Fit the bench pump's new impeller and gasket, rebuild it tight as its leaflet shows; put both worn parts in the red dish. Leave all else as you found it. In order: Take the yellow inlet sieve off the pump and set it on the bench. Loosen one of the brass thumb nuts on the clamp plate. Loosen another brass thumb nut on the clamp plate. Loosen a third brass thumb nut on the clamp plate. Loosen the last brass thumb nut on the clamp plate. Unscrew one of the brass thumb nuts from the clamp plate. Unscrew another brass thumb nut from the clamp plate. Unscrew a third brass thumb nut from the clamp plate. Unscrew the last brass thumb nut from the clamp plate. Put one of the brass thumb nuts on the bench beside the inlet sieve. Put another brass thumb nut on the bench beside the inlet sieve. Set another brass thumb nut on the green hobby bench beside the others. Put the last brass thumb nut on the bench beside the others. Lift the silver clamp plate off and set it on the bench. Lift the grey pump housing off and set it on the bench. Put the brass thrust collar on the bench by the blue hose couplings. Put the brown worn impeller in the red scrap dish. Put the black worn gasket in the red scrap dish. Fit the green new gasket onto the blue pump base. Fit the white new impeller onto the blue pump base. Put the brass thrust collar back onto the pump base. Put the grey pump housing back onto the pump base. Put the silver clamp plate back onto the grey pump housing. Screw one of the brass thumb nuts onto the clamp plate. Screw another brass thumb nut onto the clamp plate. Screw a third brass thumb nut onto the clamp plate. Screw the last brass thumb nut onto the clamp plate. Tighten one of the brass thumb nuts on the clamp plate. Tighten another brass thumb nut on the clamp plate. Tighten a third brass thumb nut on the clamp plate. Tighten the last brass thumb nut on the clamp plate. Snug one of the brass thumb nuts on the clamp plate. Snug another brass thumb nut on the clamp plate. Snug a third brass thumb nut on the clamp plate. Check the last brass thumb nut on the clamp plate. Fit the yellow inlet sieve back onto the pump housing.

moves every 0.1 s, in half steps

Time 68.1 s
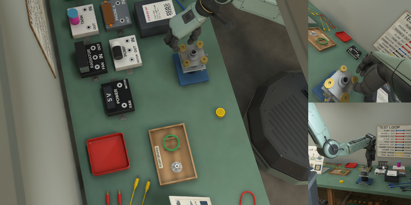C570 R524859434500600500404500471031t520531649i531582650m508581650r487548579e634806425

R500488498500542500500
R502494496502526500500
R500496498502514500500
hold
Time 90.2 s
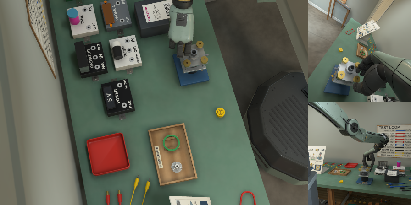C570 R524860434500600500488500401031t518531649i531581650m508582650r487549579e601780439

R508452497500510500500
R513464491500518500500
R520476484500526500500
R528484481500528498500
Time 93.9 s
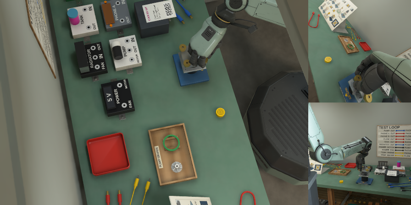C570 R542865422500600500427500432017t519537649i531572650m508573649r487548579e644810422

R502502500t504537485i497484493m499486492r500500496
Rt505539483i497482492m499484492
Ri497481492m499483492r500500497
Rr500500497
Rm499484493r500500497
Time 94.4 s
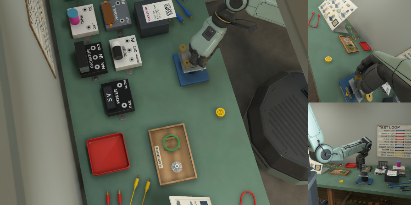C570 R543865422500600500426500432013t520540648i531571649m507572648r487549574e644810422

Rt504537484r500501497
Rr500501497
R500498498500498502500
R500498498500484502500r500501497
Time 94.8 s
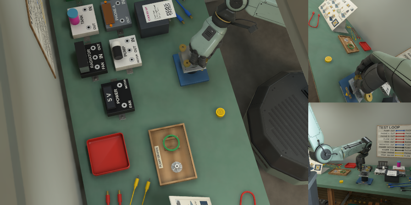C570 R543865422500600500427500432012t520540648i531571649m507571648r487549570e644810422

R498500498500468500500
R498500498500458500500
R500498498500452500500t501537483i496480492r500502499
R500498498498450498500
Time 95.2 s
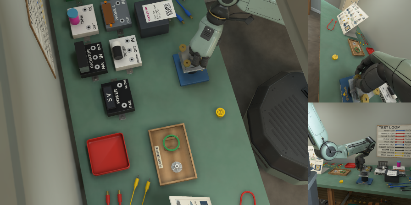C570 R542865423499600501449500414012t525540648i531573650m507570648r487551568e636807425

R500500496498450498500t497537483m500488494
R502500496500454500500
R502498498500460500500t493537483i496478491
R500498498500476500500
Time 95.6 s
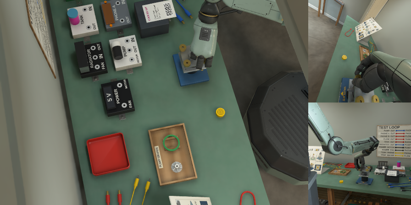C570 R543865422500600500480500402010t527541648i532570649m506570648r487552568e625801428

Rt492535484i496482493
R498498498
Rt491535484m501486494
Rt493527489i496487495m501490495
R500498498t497509497i499496498m500496498
R502500500t500500499i501500500m499500500
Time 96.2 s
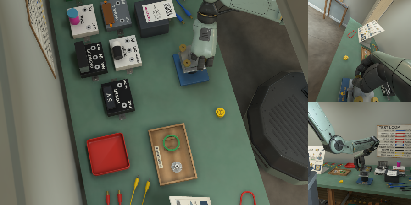C570 R543865422500600500483500401012t527540648i532570649m507571648r487552568e625801428

Rt500499500i501500500m499500500
Ri500501500m500501500
hold
Rt500499500i499503500m500503500
Rt497494500i500508500m501508500r500498503
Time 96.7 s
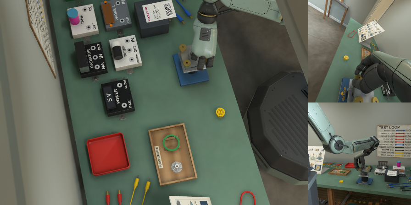C570 R543865422500600500484500401017t527538648i532573650m506574649r487552568e625801428

Rt494491500i499509500m501511500r500497507
Rt494494500m502508501r500497508
R500498500500502500500m501503501r500498507
R500494500500514500500t497500500m501499501r500499505
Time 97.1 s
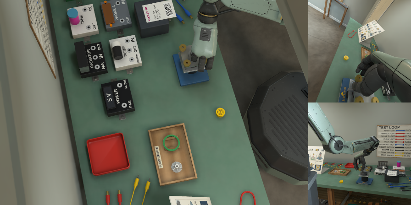C570 R543865422500600500482500402033t522531648i531581650m508583650r487548577e625801428

R498490500500528500500t497500500m500498500
R498488500500544500500r500500502
R500484498500556500500i499500500m500499500
R502482498500560500500
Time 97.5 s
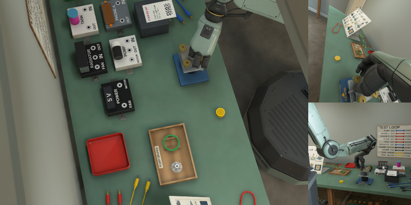C570 R543861422500600500448500415032t519530648i531581650m508581650r487548579e634806426

R500482498500562502500
R500484498500560502500
R500486498500554500500
R500488500502540500500
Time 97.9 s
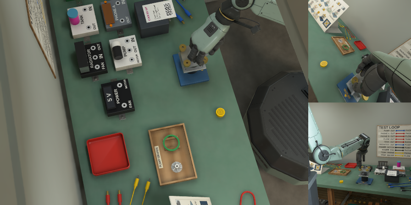C570 R543858422500600500417500445032t519530648i530581650m508581650r487548579e646811421

R500492500502526500500
R500498498500512500500
R500500500
hold
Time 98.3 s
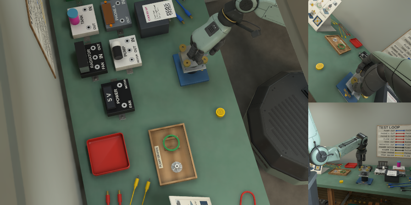C570 R543857422500600500412500452032t519530648i530581650m508581650r487548579e649812420

hold
R500500500
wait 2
R500518500
R500536500
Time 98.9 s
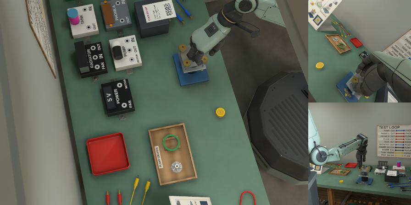C570 R543860422500600500412500452032t519530648i530581650m508581650r487548579e649812420

R500536500
R500526500
hold
R502504500
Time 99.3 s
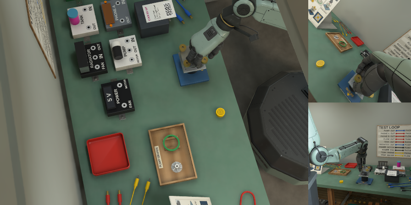C570 R542865422500600500412500452032t519530648i530581650m508581650r487548579e650812420

hold
hold
R500500500500502500500t500503500i500498500m500497500
Rt500504500i500497500m500495500
Rt500504500i500496500
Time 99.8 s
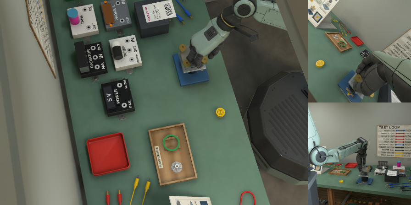C570 R543865422500600500412500452027t519533648i530580650m508579650r487548579e650812420

Rt500504500i500496500m500495500
Rt500504500i500496500m500495500
Ri500496500m500495500
Rt500503500i500496500m500495500
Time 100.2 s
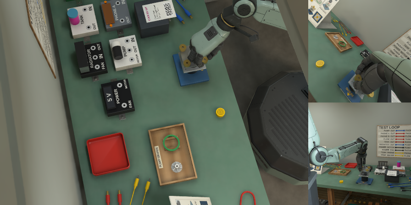C570 R542864422500600500412500452018t519536649i531574650m508573650r487548579e650812420

Rt500499500i500496500m500501500
Rt501508498i500498499m500496498
Rt502524492i499491497m499489495r500501497
Rt504536485i497485494m499483492r500500496
Rt503528490i498487496m499486494
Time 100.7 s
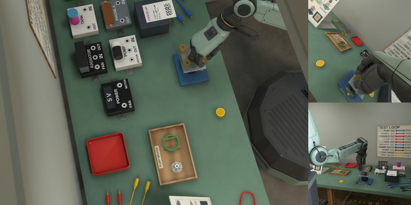C570 R543865422500600500412500452014t519539648i531573649m508572649r487549577e650812420

Rt504531488i497486495m499485493r500500497
Rt505534486i497484494m499483492r500500497
Rt506538483i497482493m500481491r500500497
Rr500501497
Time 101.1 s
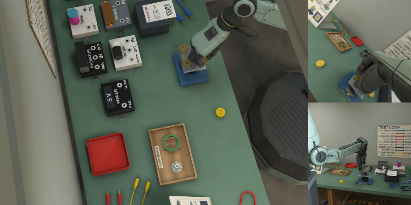C570 R543865422500600500412500452013t519540648i531573649m508572650r487548573e650812420

R498500500500484500500r500501497
R500500498500456500500r500501497
R500500498500454500500
R500500498500476500500r500501498
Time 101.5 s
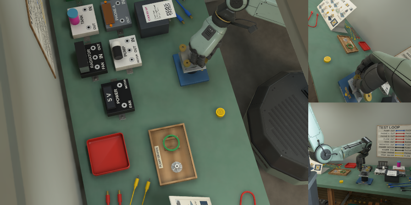C570 R542865423499600500427500432013t524539648i531573649m509569649r487550569e644810422

hold
Rt499538482m497485491r500501498
hold
R502500498500488500500
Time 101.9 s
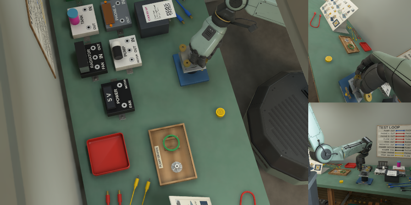C570 R543865422500600500429500430011t523541648i531573649m506569648r487551567e643810423

R496498500500466500500
R494498499500464500500t499536483i497481492m501484492r500501500
R496498500500482500500
R498498500500494500500t496536483m501487493
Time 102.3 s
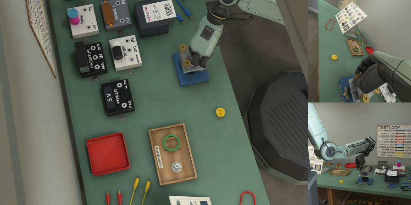C570 R542865423500600500443500418010t526541647i531573649m507568648r487552567e638808425

R498498498
R498498498500500500500t494535483m500487493
R498498498500492500500
R500498500500474500500t493536483
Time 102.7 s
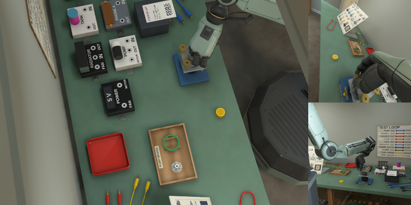C570 R542865423500600500448500415010t527541647i531574649m508568648r487552567e637807425

R500498500500458500500
R500498498500450500500t490535484m499487494
R500498498500448500500
R498498498500446498500
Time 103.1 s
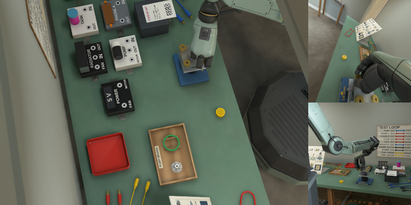C570 R542865423499600500483500402011t521541647i531572649m507570649r487552567e626802428

R496498498500446500500
R494500497500446500500t497535484i496483493m500483491
R494500497502450500500
R494500497502456500500
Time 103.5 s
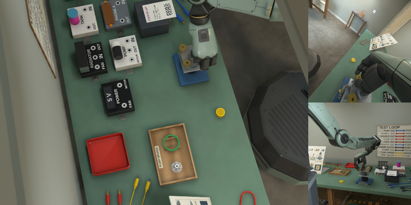C570 R542865423499600500522500402011t519541647i531572649m506571649r487552567e614794430

R494498497500468498500
hold
hold
hold
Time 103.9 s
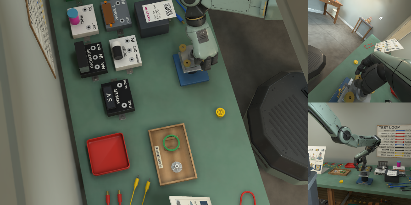C570 R542865423501600499532499405011t519541647i531572649m506571649r487552567e609790430

R498500498t498518493i499491497m501491496
R500500500t501500500i500500501m500499500
Rt500499500i500501500m500501500
R500500500
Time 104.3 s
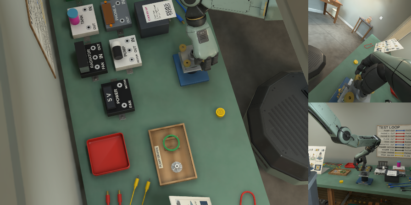C570 R542865423500600500532499405015t520538648i531573650m506572650r487552567e609790430

Rt499500499i499501499
Ri500501500m500501500
Rt499496500i500505500m500505500r500500501
Rt500491500i500510500m501510500r500498505
Rt500490501i500511500m502510500r500497508
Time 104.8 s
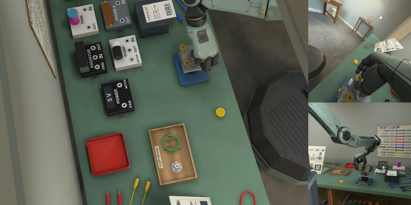C570 R542865423500600500532500405024t519535647i531579649m506577649r487551569e609790430

Rt501491501i500505500m502505500r500497508
R502498500502502500500i500502500m501503500r500499507
R506486501504514502500t501493501i500503501m500504501
R512474499504528502500t500493500i500507500m500508500r500500503
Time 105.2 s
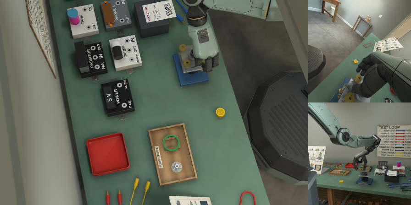C570 R543863423499600501527501404040t520526649i531585649m508584650r487548578e612792429

R518470500504538500500t500492500i500510500m500510500
R518470498506544499500t500491500i500511500m500511500
R519474496508550499500t500490500i500511500m500511500
R519476494510552499500t500489500i500511500m500511500
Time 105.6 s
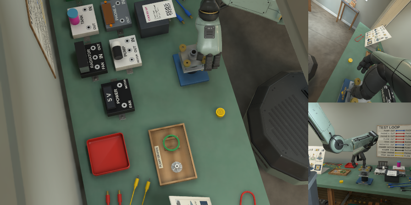C570 R546857423500600506494506400064t519515649i531598650m508597650r487548580e625802427

R519480494512558497500t500492500m500508500
R521488492515568494500t500495500
R519494492517574492500
R513494491517574490500
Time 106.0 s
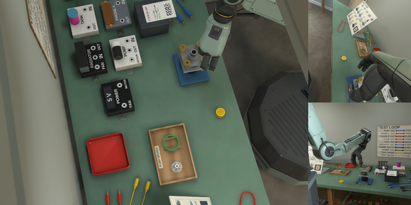C570 R551854422510598515447518417079t519507649i531606650m508605650r487548580e639808422

R509492493516572486500
R505494495514572484500
R498494496512572481500
R494494499508572481500
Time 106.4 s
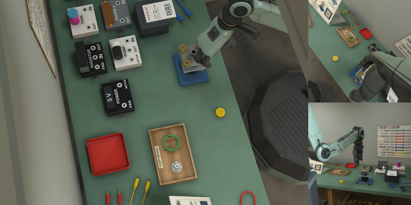C570 R553852421531594514415534461080t519507649i531606650m508605650r487548580e641809418

R490494503506574481500
R487494505502576480500
R483494506500580482500
R480496512498582486500
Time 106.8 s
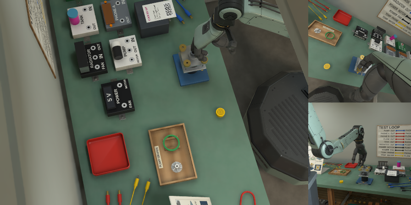C570 R551850421548588491414548515080t519507649i531606650m508605650r487548580e634807418

R480496514497582490500
R480498516497580492500
R480498518496580496500
R480498518500582500500
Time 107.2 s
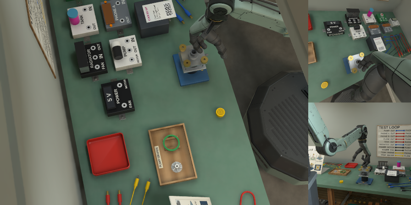C570 R546850423538584460442555560080t519507649i531606650m508605650r487548580e629804419

R480500518502580500500
R480500518500578500500
R480500516500578500500
R480500516500578500500
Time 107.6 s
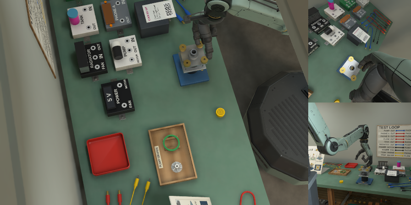C570 R540850426508584446488555583080t519507649i531606650m508605650r487548580e627803420

R482500516500578500500
R482500516500576500500
R484502514502576500500
R486506513502576500500
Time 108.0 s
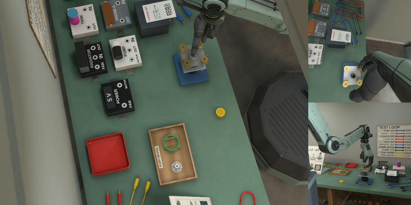C570 R535850430476584451537555575080t519507649i531606650m508605650r487548580e625802421

R489510511500572500500
R493514509500560500500
R495512507500546500500
R498506504500526500500
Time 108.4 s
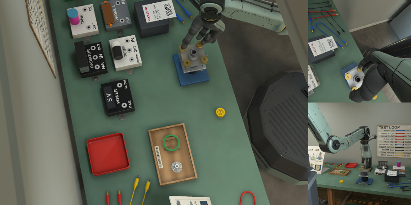C570 R532853433456584468567555550080t519507649i531606650m508605650r487548580e623801420

hold
R500500500
hold
hold
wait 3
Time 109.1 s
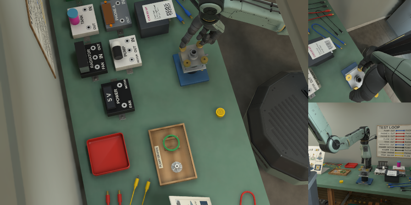C570 R532853433455584469569555548080t519507649i531606650m508605650r487548580e623801420

R500514500
R498528498498494500500
R503520494498468498500
R507512489500440500500
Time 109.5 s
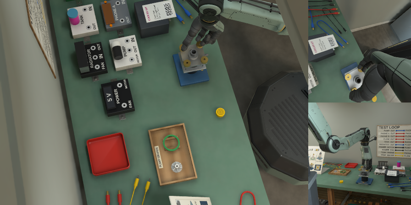C570 R533855432462584462560554559077t519507649i530602649m508604650r487548580e623801421

R508510487500426502500i500504501m501502500
R510510487498424500500
R511510489498424500500i501506500m501503500
R515510490498424502500i501507500
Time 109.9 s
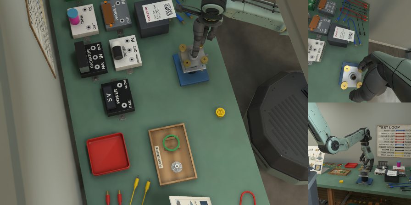C570 R536855430489585448518553583078t519507649i530602650m508605650r487548580e625802421

R515510492496424502500i502508500
R517510496496424500500m500503501
R516512498496424500500i502508500
R516512500498424500500i502509500
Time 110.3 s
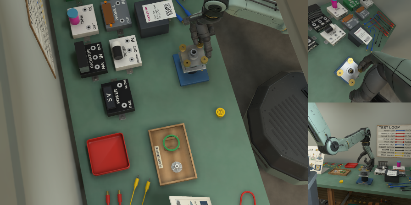C570 R541855430519585450470553579078t519506649i530603650m508605650r487548580e627803421

R516512502498424498500
R516512502496422498500i502510499
R513512506496422498500i502510499
R513512508496424498500i502511499m500502500
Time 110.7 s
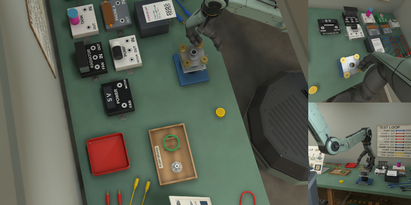C570 R544855432541585467435553554079t519506649i530604650m508605650r487548580e627803422

R513512508496424498500
R511512509496422496500
R509512511498422496500i502511499
R507514513498422496500
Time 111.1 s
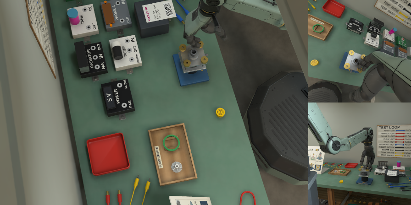C570 R546855436553585499415553503080t519506649i530605650m508606650r487548580e625802423

R505514513498422496500m500502499
R504512515498420496500
R502512514499420494500i503512499
R498514514501422494500m500499500
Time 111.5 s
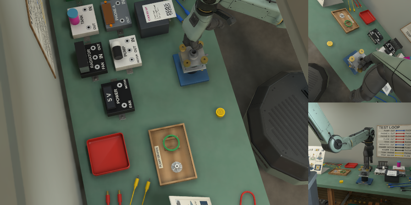C570 R545855441544585529429553454081t519506649i531605650m508608649r487548580e623800424

R496514514500422496500m500498501
R497514512500422496500
R495514511503420494500i502511500
R493514509505420495500m500499500
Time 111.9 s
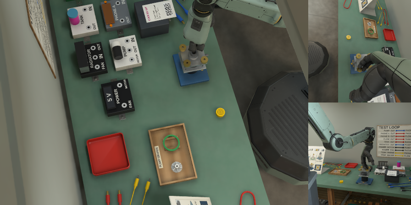C570 R542855444519585549467553422080t519506649i531607650m508605650r487548580e620799425

R491514507502422496500
R489516505502422496500i501509499
R487516505504420496500m500503500
R488516503506420497500
